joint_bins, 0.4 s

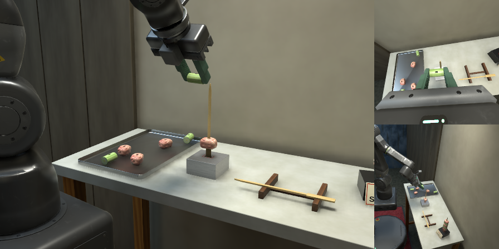R joints 28 -1 115 39 36 123, 393 -138 222, 66 7 -75, 7 -100 -3, 34. Torso joints 464. Camera -230 -580 332, 77 57 -27, 60 -80 0

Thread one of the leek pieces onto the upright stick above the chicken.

132 131 120 118 140 126 74 128
